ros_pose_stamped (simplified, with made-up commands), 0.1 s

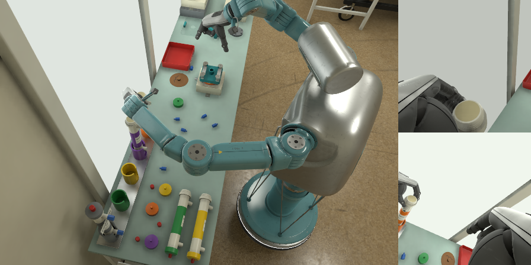R 494 56 501, 0 0 -100, 100 0 0, 72, tips 15 -12 123, 16 105 124, 6 44 74. L 694 253 252, -2 -52 -85, -99 13 -5, 32, tips 14 -22 124, 21 -71 125, 4 -67 125. Base. Camera 83 839 1254, 27 -48 -83, -85 -53 3
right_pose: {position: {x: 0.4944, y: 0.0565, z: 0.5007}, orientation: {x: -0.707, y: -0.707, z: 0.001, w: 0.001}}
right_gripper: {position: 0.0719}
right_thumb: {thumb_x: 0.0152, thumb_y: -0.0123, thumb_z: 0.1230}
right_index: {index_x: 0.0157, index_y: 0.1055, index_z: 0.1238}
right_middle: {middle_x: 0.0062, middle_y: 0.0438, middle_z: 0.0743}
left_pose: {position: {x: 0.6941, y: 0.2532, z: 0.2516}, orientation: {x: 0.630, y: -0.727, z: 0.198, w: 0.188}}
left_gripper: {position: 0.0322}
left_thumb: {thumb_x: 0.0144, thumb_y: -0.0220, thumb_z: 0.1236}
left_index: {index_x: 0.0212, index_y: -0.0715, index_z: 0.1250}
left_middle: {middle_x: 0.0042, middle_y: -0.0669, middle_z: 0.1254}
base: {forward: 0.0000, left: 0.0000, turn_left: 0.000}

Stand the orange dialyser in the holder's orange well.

right_pose: {position: {x: 0.4941, y: 0.0564, z: 0.5008}, orientation: {x: -0.707, y: -0.707, z: 0.001, w: 0.001}}
right_thumb: {thumb_x: 0.0150, thumb_y: -0.0120, thumb_z: 0.1231}
right_index: {index_x: 0.0156, index_y: 0.1056, index_z: 0.1240}
right_middle: {middle_x: 0.0063, middle_y: 0.0437, middle_z: 0.0748}
left_pose: {position: {x: 0.6941, y: 0.2532, z: 0.2506}, orientation: {x: 0.630, y: -0.727, z: 0.198, w: 0.188}}
left_gripper: {position: 0.0200}
left_thumb: {thumb_x: 0.0144, thumb_y: -0.0210, thumb_z: 0.1235}
left_index: {index_x: 0.0212, index_y: -0.0725, index_z: 0.1250}
left_middle: {middle_x: 0.0042, middle_y: -0.0679, middle_z: 0.1254}
base: {forward: 0.0000, left: -0.0001, turn_left: 0.000}
